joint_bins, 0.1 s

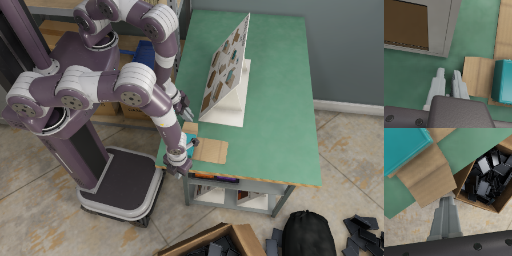R joints -8 73 -6 103 -6 12 123, 451 -140 14, -2 -3 -100, 95 -32 -1, 0. L joints -15 55 29 109 13 -42 7, 420 124 21, 47 2 -88, 5 -100 0, 14. Torso joints 796. Base. Camera 649 -587 1035, -17 54 -83, 96 26 -2

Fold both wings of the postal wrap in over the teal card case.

131 126 128 128 155 132 99 0 130 125 130 130 118 122 134 37 128 128 128 128
